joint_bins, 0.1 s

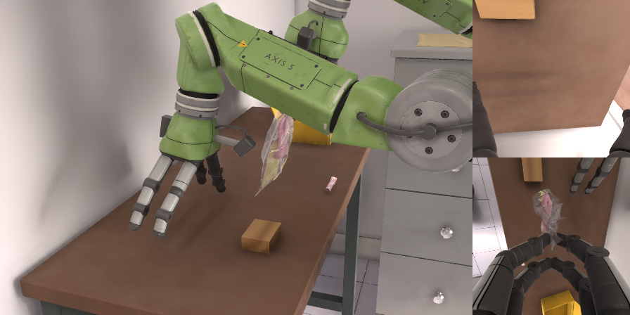R joints -33 25 69 25 40 -125 56, 597 110 964, 30 10 -95, 90 31 31, 0, tips 19 -6 147, 18 9 148, -18 5 147, -18 -5 146. L joints 9 25 44 41 38 -126 -38, 649 321 841, 13 14 -98, -33 94 9, 126, tips 18 101 127, 18 -99 133, -18 -100 130, -18 100 130. Torso joints 610. Base. Camera 138 773 1175, 62 -70 -35, -76 -65 -3

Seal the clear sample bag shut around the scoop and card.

128 118 130 136 124 134 125 0 128 128 128 128 128 128 128 128 128 128 128 128 128 128 128 128 128 128 128 255 128 128 128 128 128 128 128 128 128 128 128 128 128 128 128 128
